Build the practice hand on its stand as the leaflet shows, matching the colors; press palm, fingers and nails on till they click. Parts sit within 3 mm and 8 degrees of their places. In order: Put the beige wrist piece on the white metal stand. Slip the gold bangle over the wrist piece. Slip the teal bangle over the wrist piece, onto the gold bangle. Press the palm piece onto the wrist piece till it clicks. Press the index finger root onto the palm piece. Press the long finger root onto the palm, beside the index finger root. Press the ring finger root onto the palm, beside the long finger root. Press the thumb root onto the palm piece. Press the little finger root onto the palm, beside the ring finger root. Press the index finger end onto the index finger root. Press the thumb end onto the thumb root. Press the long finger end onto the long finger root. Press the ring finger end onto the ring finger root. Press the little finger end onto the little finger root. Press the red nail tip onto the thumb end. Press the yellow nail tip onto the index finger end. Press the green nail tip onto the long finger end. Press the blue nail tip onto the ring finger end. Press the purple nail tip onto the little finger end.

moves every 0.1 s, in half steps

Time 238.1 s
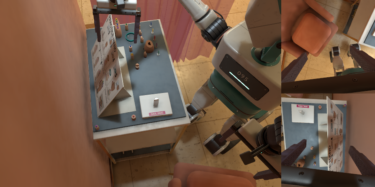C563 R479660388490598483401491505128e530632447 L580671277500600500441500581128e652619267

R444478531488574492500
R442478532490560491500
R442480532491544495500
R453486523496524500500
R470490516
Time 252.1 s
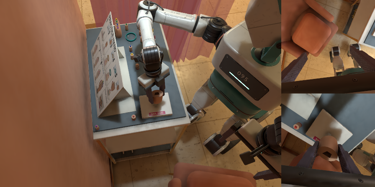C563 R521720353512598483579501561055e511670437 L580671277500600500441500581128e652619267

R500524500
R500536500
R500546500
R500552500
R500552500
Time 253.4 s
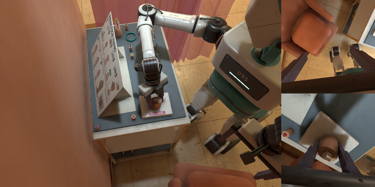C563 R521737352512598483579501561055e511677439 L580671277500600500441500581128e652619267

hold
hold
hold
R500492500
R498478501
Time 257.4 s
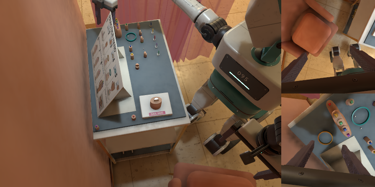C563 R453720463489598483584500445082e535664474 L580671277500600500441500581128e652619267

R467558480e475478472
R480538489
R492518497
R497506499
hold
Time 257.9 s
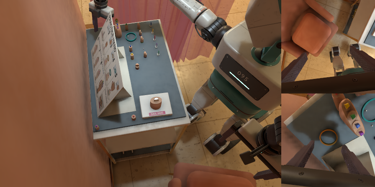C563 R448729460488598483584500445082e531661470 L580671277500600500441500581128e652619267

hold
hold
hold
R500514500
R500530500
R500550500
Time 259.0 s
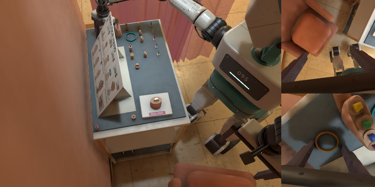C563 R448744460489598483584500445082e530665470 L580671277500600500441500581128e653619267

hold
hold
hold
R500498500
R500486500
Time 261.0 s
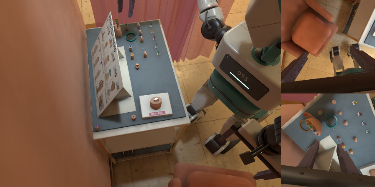C563 R486694460487598483583501445052e567645484 L580671277500600500441500581128e652619267

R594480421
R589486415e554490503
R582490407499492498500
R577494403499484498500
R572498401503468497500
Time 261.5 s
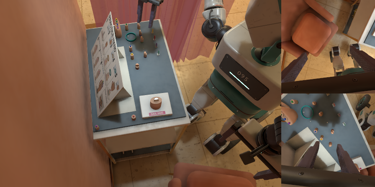C563 R510690436489598483586501449052e581641485 L580671277500600500441500581128e652619267

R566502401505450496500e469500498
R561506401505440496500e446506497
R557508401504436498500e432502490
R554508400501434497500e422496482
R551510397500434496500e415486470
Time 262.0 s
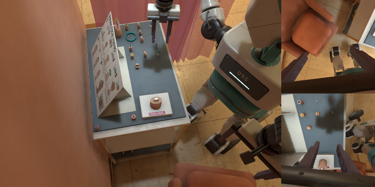C563 R527692410499599486600501501052e568640482 L580671277500600500441500581128e652619267

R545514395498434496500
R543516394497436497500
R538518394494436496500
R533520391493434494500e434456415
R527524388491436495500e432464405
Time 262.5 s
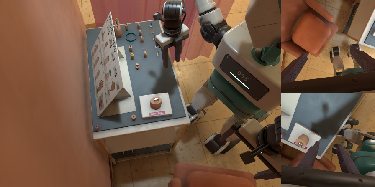C563 R539697382510599489581498558052e549627462 L580671277500600500441500581128e652619267

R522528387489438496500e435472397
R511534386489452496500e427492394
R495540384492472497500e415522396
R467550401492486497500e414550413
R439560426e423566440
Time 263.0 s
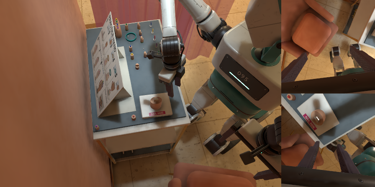C563 R538707353517598491555498584052e529627433 L580671277500600500441500581128e653619267

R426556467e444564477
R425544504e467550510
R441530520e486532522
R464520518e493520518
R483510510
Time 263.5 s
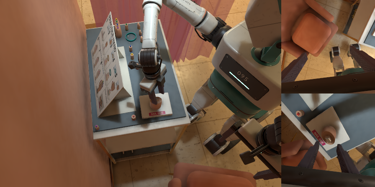C563 R522718352518598488555500584052e520638433 L580671277500600500441500581128e653619267

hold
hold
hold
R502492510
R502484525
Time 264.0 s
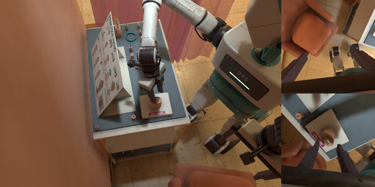C563 R522717355518598488555500584052e520638435 L580671277500600500441500581128e653619267

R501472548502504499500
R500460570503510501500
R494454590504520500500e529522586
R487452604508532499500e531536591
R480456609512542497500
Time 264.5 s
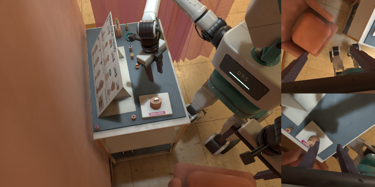C563 R520706377515598488570498571052e527643455 L580671277500600500441500581128e652619267

R474460610513548499500
R470464610513550499500
R463468610513552499530
R459472610513552499500
R456478604513550499500
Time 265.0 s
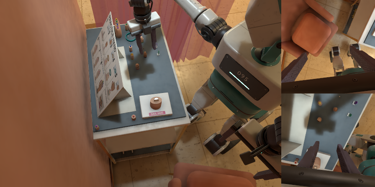C563 R510697407512599490595492530064e535660473 L580671277500600500441500581128e653619267

R464486582511538500500e515524520
R474492555509526500500e518490512
R478492545509522500500e520480511
R478494545506522499500e523480512
R477494547504522500500e526482515
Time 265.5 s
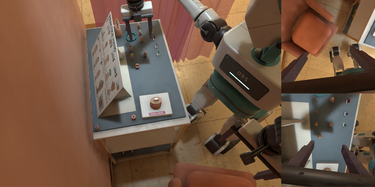C563 R503695422510599493599490505082e540662477 L580671277500600500441500581128e653620267

R465494565507532501500e535468515
R449496588509544500500e550440513
R441500598507550501500e554420503
R439504599508550503500e545416487
R435510594509550505500e519436479
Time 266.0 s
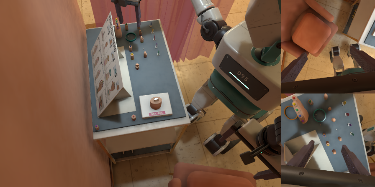C563 R489695447507600495592491462082e551646478 L580671277500600500441500581128e653619267

R430514590509550505500e494472481
R428524589506550504500
R426534585506550504500
R425546579506552504500
R423558569507550506500
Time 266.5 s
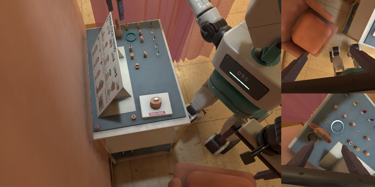C563 R469703470503600497563496423082e543645473 L580671277500600500441500581128e653619267

R428570556506544504500
R437580541504536505500
R450584524504526505500
R461586506502516504500
R476574495
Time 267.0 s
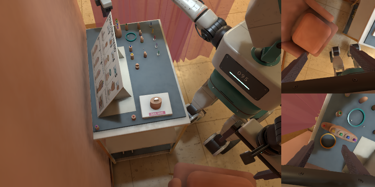C563 R456725478501600500542500409082e530654465 L580671277500600500441500581128e653619267

R490552491501502502500
R496526491
R500510496
hold
hold
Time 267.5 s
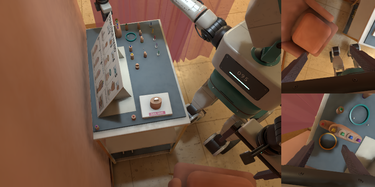C563 R455730477500600500541500409082e529656466 L580671277500600500441500581128e652619267

hold
R500504500
R498514501
R498530501
R497548499
R497560499
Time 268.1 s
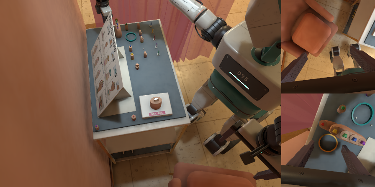C563 R455736477500600500541500409082e528658466 L580671277500600500441500581128e652619267

R500550500
R500532500498500501470
R500514500
R498504501500500500500
hold
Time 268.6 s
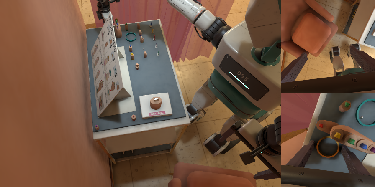C563 R455744477500600500541500409080e527662466 L580671277500600500441500581128e652619267

hold
hold
R500496500
R500486500
R500470500
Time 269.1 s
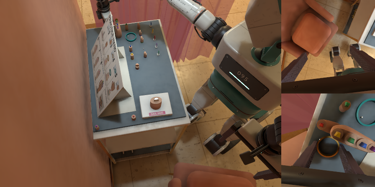C563 R454743477500600500541500409064e527661466 L580671277500600500441500581128e652619267

R502446499
R502422499
R503400501
R505386502e503464488
R510382498499496498500
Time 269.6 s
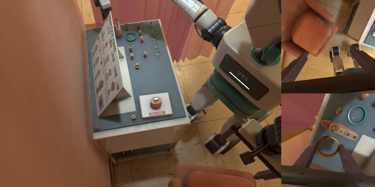C563 R455720477499600500541500409064e529653464 L580671277500600500441500581128e652619267

R516382493499492498500
R524384485502482499500
R532388477502472499500
R542396466499462498500
R552408453499456498500
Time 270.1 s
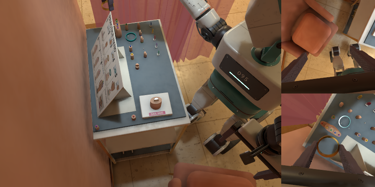C563 R462688472500600500560500420064e534640461 L580671277500600500441500581128e652619267

R559422441500454500500
R566434432500454500500e559456515
R571450423499454498500e562452508
R574464415498452496500e558462507
R573478409498452496500e547480512
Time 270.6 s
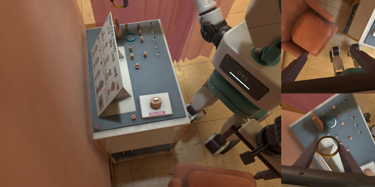C563 R481671452499600501589501454064e551627465 L580671277500600500441500581128e652619267

R572488405497452499500
R569496404497452499500
R568504402497454497500
R567510398498454496500
R564516397499452498500
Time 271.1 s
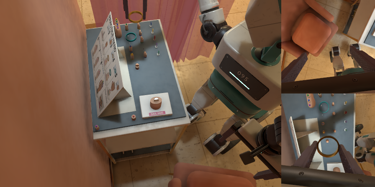C563 R500671426500600501600500498064e559625467 L580671277500600500441500581128e652619267

R562522398497452499500e491500495
R560528399497452499500e477506493
R558532398497452497500
R553536396497452497500
R551542397497452497500
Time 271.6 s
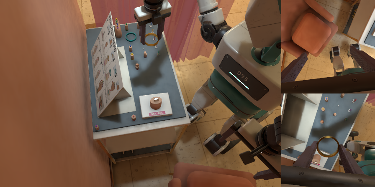C563 R516678399499600502590500543064e555622461 L580671277500600500441500581128e652619267

R549548398497452497500e454496459
R543552398495454498500e440504452
R536558399495454498500e435506441
R530564399497454499500e428512431
R521572403497456499500e419530424
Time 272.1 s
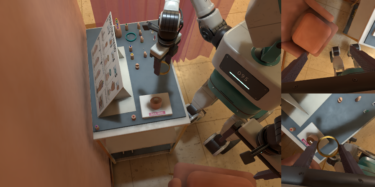C563 R527693372499600502563499578064e540621445 L580671277500600500441500581128e652619267

R506582410497464497500e419542424
R492588418495472498500e420556428
R477584438495484498500e435558446
R467574460497494497500e458544464
R469552479497498499500e477528482
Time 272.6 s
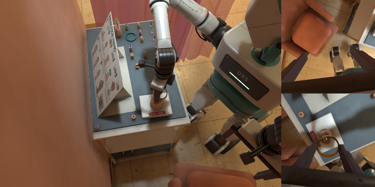C563 R524715354501600501543499590064e522633427 L579671277500600500441500581128e653619267

R479532492
R488516499
hold
hold
hold
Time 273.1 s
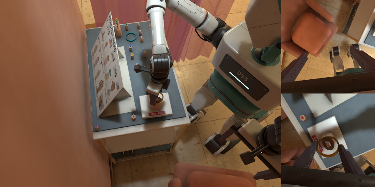C563 R520719353500600500543500590064e521635426 L580671277500600500441500581128e653619267

R502512499
R502526499
R500534500
R500532500498500501500
R500530500
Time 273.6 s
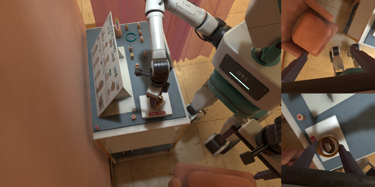C563 R521727353500600500543500590064e519637425 L580671277500600500441500581128e652619267

R500532500
R502542499e487518490
R500550500e486522489
R500542500
R500528500
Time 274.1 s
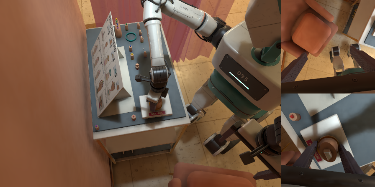C563 R521738353500600500543500590064e517641423 L580671277500600500441500581128e652619267

R500512500
hold
hold
R500500500500500500511
hold
hold
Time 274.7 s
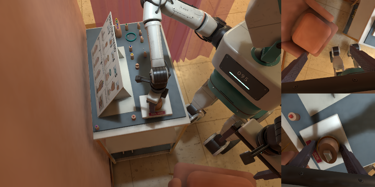C563 R521739353500600500543500590075e516641422 L580671277500600500441500581128e652619267

hold
R500492500
R500480500
R497456503500502500500
R490430511500504500500
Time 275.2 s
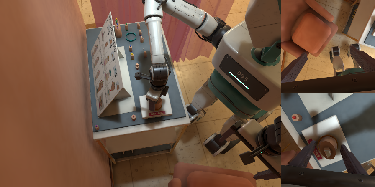C563 R520732354500600500544500590075e518639424 L580671277500600500441500581128e652619267

R481418532500516500500e517484554
R470424561500530500500e519496579
R463442589502542499500e525508596
R464464606502550499500e528524603
R469484614502554499500e530542607
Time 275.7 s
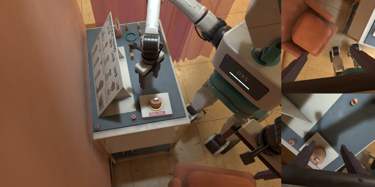C563 R512716372500600499569501572075e524640447 L580671277500600500441500581128e652620267

R472496620502556499500e532560606
R474502621502556499500e533582599
R476506620503556501500
R476512620504556500500
R476514620504556498500
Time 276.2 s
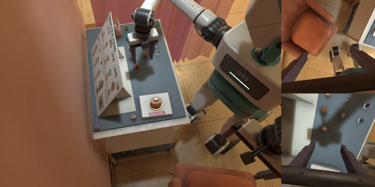C563 R505716408500600498598501522075e534667473 L580671277500600500441500581128e653619267

R481516600504548498500e525620528
R487512569504532500500e522558514
R491508550506522499500e523512518
R491506543504520500500e523496518
R490508542503518501500e522500514
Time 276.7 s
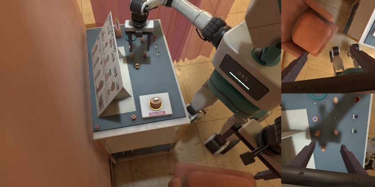C563 R502719425500600499600500494075e541684480 L580671277500600500441500581128e653619267

R492506541503518501500e521504513
R485510561502528499500e533506520
R477518591502544499500e546514526
R470524611502552499500e547518523
R468524615500552500500
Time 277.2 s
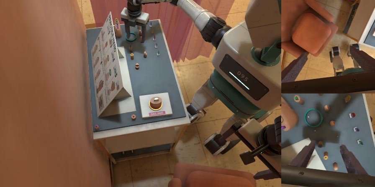C563 R496723448501600499591499459075e551687485 L580671277500600500441500581128e652619267

R466528607501540502500
R465528594503524501500
R470526570503512501500
R477520543
R487512521
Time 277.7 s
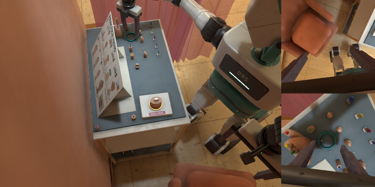C563 R489730467500600499583499444075e556690487 L580671277500600500441500581128e653619267

hold
hold
R499504498
R499514498500502500500
R500528500e503522497
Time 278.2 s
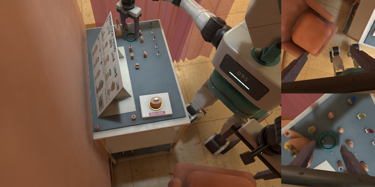C563 R488732467500600500582500443075e556690487 L580671277500600500441500581128e652619267

R500548500e507530497
R499560498
R500548500
R500530500501500502477
R500514500
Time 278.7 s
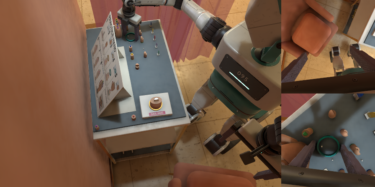C563 R488744467500600500582500443075e558695487 L580671277500600500441500581128e652619267

R500504500500500500500
hold
hold
hold
R500498500
R500486500
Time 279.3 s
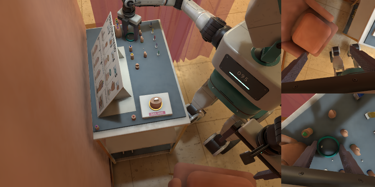C563 R488744467500600500582500443064e558695487 L580671277500600500441500581128e652619267

R501470497
R506448484500498500500
R515432469500494500500
R524430446499482498500e481478497
R532436423499470498500e483460501
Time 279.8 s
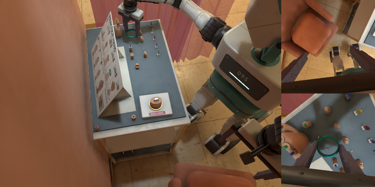C563 R491729460499600500586501449064e555693486 L580671277500600500441500581128e652620267

R536446408501460497500e480454500
R538454398499452498500e470458491
R538460392499448498500e460466485
R536464388499448498500
R533470387499448498500
